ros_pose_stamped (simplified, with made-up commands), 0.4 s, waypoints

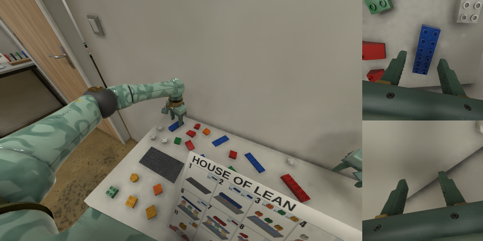R 521 -491 850, 18 -17 -97, 66 75 0, 52. L 618 205 815, 1 0 -100, 47 88 0, 52. Base. Camera 174 26 1301, 66 23 -71, 32 -95 0
right_pose: {position: {x: 0.5212, y: -0.4906, z: 0.8501}, orientation: {x: 0.348, y: 0.929, z: -0.046, w: 0.115}}
right_gripper: {position: 0.0516}
left_pose: {position: {x: 0.6179, y: 0.2052, z: 0.8149}, orientation: {x: 0.244, y: 0.970, z: 0.002, w: 0.003}}
left_gripper: {position: 0.0525}
base: {forward: 0.0000, left: 0.0000, turn_left: 0.000}

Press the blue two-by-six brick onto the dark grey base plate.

left_pose: {position: {x: 0.6170, y: 0.2090, z: 0.7818}, orientation: {x: 0.239, y: 0.971, z: 0.002, w: 0.003}}
base: {forward: 0.0001, left: 0.0000, turn_left: 0.000}
